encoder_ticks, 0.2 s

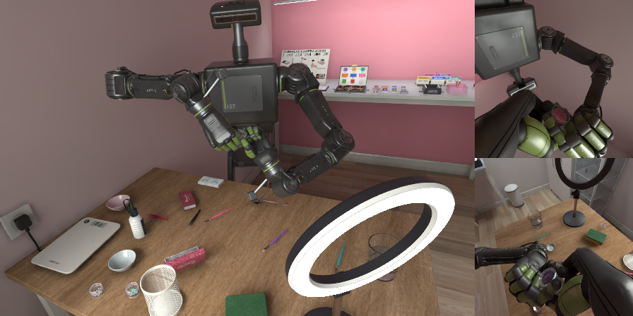R joints 106 32 -96 98 113 -56 54, 442 18 283, -50 40 -77, 85 41 -34, 3, tips 14 29 123, 17 49 123, 6 46 64, -10 42 56, -22 41 51. L joints 48 26 -64 79 14 83 -47, 447 12 333, 30 -48 82, 94 29 -17, 2, tips 19 -32 123, 17 -51 123, 6 -46 60, -11 -44 55, -22 -42 50. Torso joints 373. Base. Camera 1202 111 621, -89 -12 -45, -10 99 -8
3250,2416,955,3164,3330,1406,2662,3,14,29,123,17,49,123,6,46,64,-10,42,56,-22,41,51,2596,2345,1321,2942,2206,2994,1516,2,19,-32,123,17,-51,123,6,-46,60,-11,-44,55,-22,-42,50,373,0,0,2048

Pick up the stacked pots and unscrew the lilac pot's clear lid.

3251,2416,952,3172,3323,1411,2666,0,19,63,109,23,22,107,6,46,63,-11,42,56,-21,41,51,2585,2344,1329,2954,2227,2977,1518,0,16,-40,122,18,-48,122,6,-45,63,-11,-44,55,-22,-42,50,373,0,0,2048
